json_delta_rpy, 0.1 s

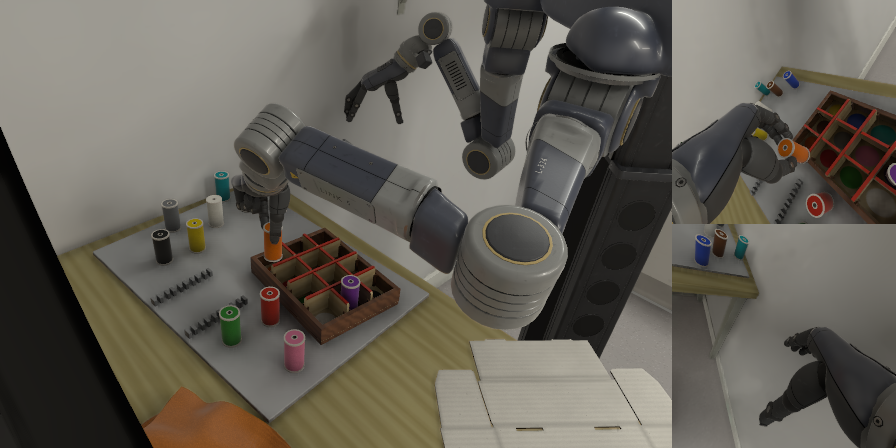R 324 -315 112, 0 0 -100, 100 0 0, 96, tips 15 -12 123, 21 106 124, 4 106 125, -13 107 122, -28 104 102. L 492 186 133, 0 0 -100, -30 95 0, 22, tips 15 -28 124, 24 -66 125, 6 -66 125, -10 -41 57, -21 -40 52. Base. Camera 384 872 627, 1 -82 -57, -100 -5 5

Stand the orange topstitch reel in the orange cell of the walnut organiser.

{"right": {"position": {"x": 0.0, "y": -0.3, "z": -0.1}}, "left": {"position": {"x": 0.3, "y": -10.2, "z": -4.1}, "grip": 0.08}}
